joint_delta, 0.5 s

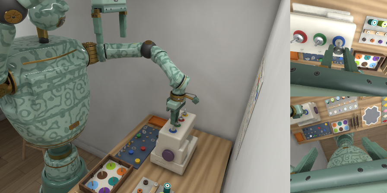R joints 150 -1 -104 56 -90 138 -174, 382 11 712, 6 0 -100, 0 -100 0, 110. L joints 102 39 -112 79 126 -89 59, 542 269 293, 1 0 -100, -8 -100 0, 25. Torso joints 426. Base. Camera 801 -520 847, -42 78 -46, 87 50 4

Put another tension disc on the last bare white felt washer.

L492499500499493507498496 B500500500
